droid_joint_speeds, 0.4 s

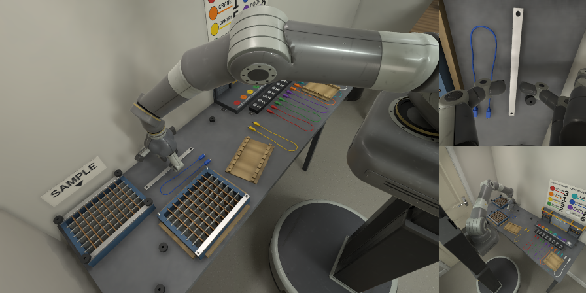R joints -40 73 -25 66 18 53 -1, 684 302 842, 6 0 -100, 100 -6 6, 22, tips 0 -24 158, 30 119 162, 0 21 160, -30 119 162. Torso joints 884. Base. Camera 166 564 1556, 43 -47 -77, -79 -61 -7

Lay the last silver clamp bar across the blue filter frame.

[0.04, 0.16, 0.02, -0.15, 0.01, -0.03, 0.03, 0.86, 0.000, 0.000, 0.000, 0.000, 0.006, -0.005, 0.000, 0.000, 0.000, 0.000, 0.010, -0.010, 0.000, 0.000, 0.000, 0.000]
